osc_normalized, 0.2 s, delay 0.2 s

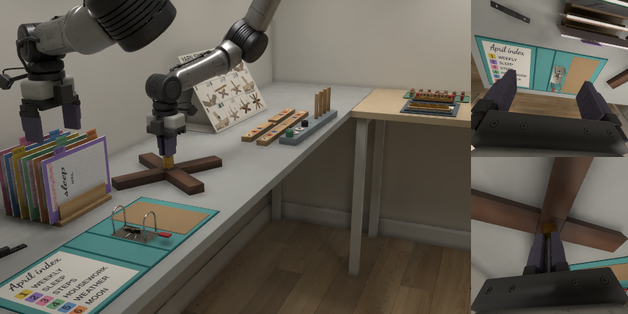R 329 48 76, 0 -1 -100, -100 6 0, 10. L 330 448 239, 0 0 -100, 0 -100 0, 94. Base. Camera -456 1215 518, 42 -85 -32, -90 -44 -2

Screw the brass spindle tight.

[0.000, 0.000, 0.000, 0.000, 0.000, 0.000, 0.47, 0.000, 0.000, 0.000, 0.000, 0.000, 0.000, -1.00, 0.000, 0.000, 0.000]
